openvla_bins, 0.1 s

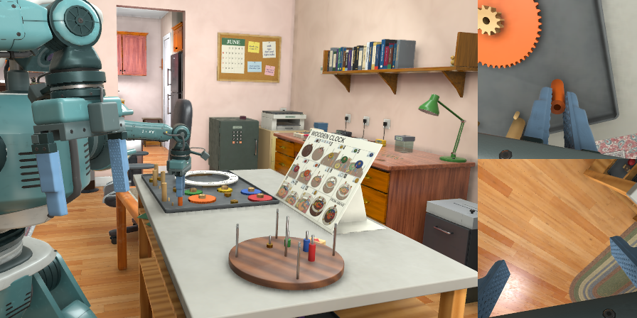R -188 44 534, 9 99 13, 35 -16 92, 110. L -203 117 1446, -3 98 18, -15 17 -97, 14. Base. Camera 424, 3 -98 -17

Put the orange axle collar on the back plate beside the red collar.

128 128 128 128 128 128 255 133 122 120 128 128 128 0 128 128 128
